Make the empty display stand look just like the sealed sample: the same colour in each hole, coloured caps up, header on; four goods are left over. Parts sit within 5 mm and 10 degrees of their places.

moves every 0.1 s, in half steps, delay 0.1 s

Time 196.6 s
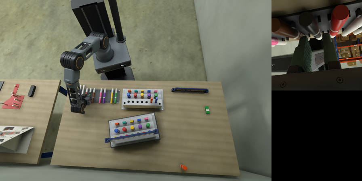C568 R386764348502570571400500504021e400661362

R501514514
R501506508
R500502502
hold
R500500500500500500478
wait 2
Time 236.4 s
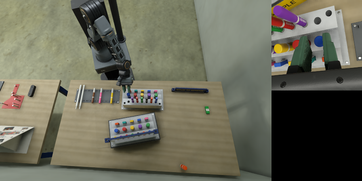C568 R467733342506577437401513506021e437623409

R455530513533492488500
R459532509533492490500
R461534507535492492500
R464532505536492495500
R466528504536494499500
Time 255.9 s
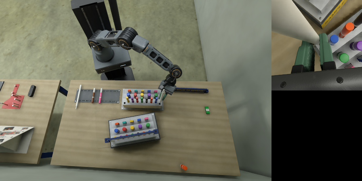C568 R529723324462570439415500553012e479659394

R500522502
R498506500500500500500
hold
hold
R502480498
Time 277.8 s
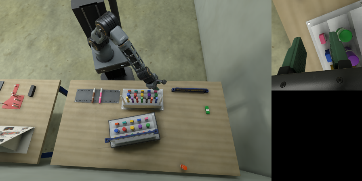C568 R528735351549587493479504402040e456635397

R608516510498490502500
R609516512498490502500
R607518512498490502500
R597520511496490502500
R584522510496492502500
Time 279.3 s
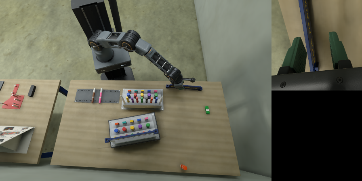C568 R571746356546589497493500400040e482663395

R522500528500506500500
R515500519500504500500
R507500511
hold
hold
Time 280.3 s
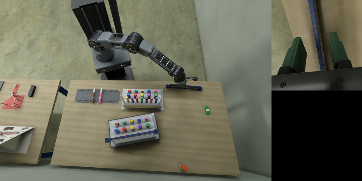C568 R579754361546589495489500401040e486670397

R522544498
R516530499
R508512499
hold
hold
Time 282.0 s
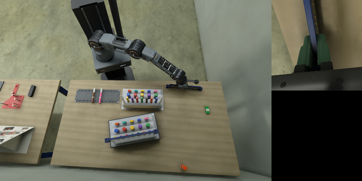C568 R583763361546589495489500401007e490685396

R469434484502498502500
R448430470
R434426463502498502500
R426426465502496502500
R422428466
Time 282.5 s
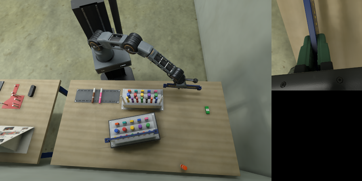C568 R574746355545589496490501400007e483666394

R422428464502498502500
R422428466502498502500
R420430468502496502500
R420432470
R418432470502498500500
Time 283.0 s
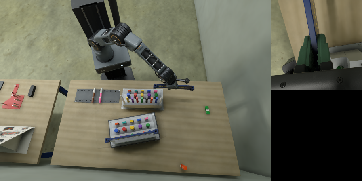C568 R553726346544590499493502400007e468647393

R418432472500498500500
R416432472500498500500
R416434472500498498500
R416436470500496498500
R414438468
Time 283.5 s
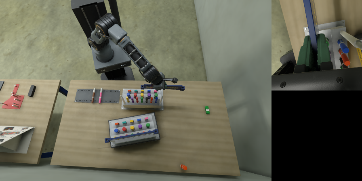C568 R530708339546589500495502400007e452633396

R412442468
R410452464500500500500
R411462458498500500500
R423478459
R440494466
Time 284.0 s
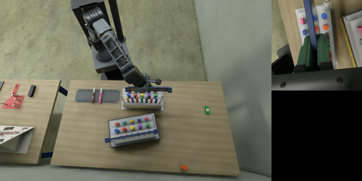C568 R506694329547588500496502400007e439627398

R465514478498500502500
R487526489
R498520498
hold
hold
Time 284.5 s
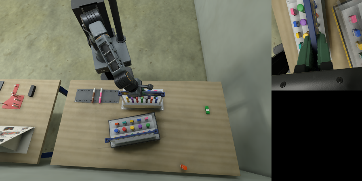C568 R498697324546589499496501400007e437627396

hold
R500504500
R500510500
R500516500
R500520500
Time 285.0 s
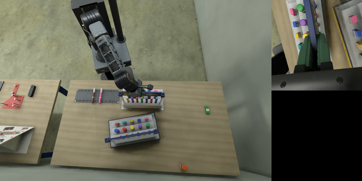C568 R498698324546589499496501400007e437628396

R500526500
R498532500
R498524500
R500512500
hold
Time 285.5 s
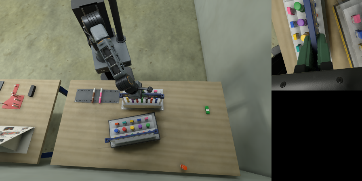C568 R498705324546589499496501400007e438629394

hold
hold
R500500500500500500515
hold
hold
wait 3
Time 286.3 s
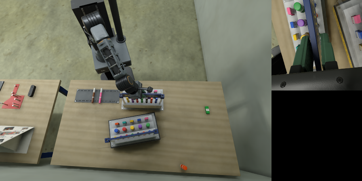C568 R498705324546589499496501400021e438629394

hold
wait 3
R498478500
R498454498
R498438500
R500434506498500500538
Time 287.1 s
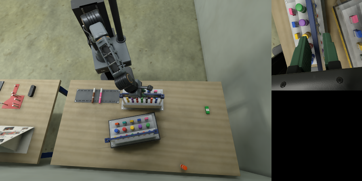C568 R498698324546589499496501400022e437628395

R502436528
R502444552
R504454562502500500500
R506464563
R505472548
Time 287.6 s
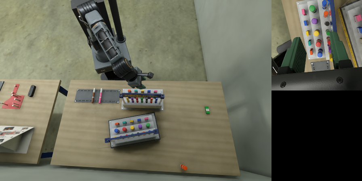C568 R499683335546589498496500400046e433623406

R502478534
R501488518
hold
hold
hold
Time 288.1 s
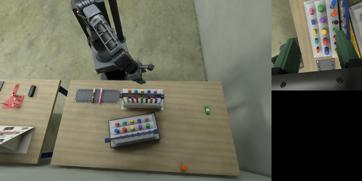C568 R499679342546589499496500400060e430621412

hold
hold
hold
hold
hold
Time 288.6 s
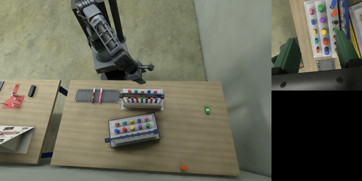C568 R499679341546589499496501400060e430621412

hold
hold
hold
hold
hold
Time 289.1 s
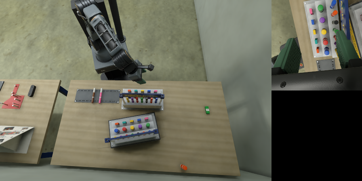C568 R499679341546589499496501400060e430621412

done
